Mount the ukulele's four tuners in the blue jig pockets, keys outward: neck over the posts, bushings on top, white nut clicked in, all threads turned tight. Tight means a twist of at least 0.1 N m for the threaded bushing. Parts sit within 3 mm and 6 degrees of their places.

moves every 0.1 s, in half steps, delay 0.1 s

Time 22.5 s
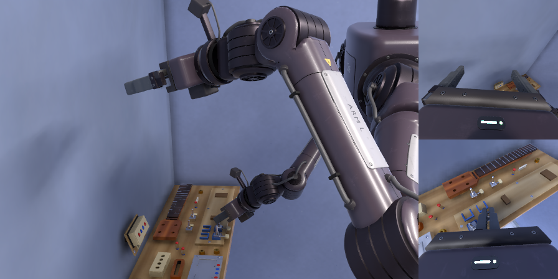C518 R499678585438564545558500581005e594599604 L475545458429529564565495576110e551575368

R499502498
hold
hold
hold
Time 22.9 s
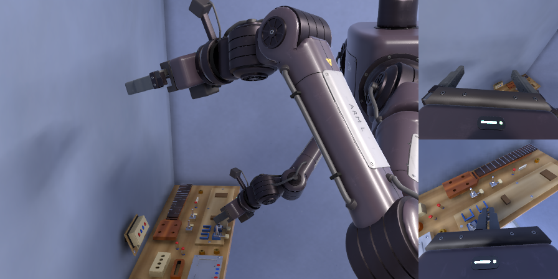C518 R499678585437564545558500581005e594599603 L475545458429529564565495576110e551575368

R501500502500500500500
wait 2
L503498500
R503498500
hold
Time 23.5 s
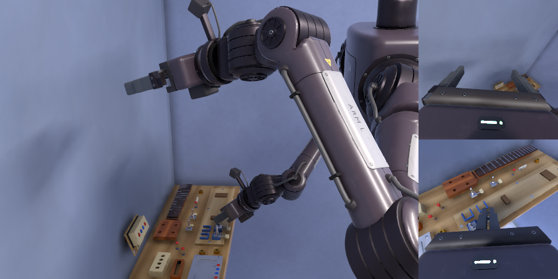C518 R499678585438564545558499581005e594599604 L475545458429529564565495576110e551575367

hold
hold
R503500500500500500517
hold
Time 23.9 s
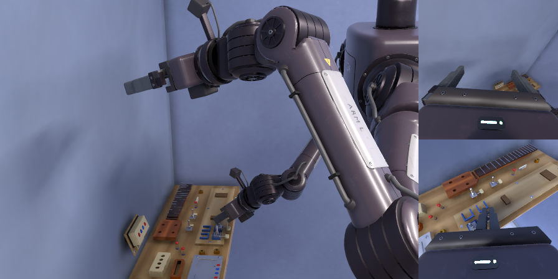C518 R499678585437564545558500581005e594599604 L475545458429529564565495576110e551575367

hold
hold
hold
R499492498
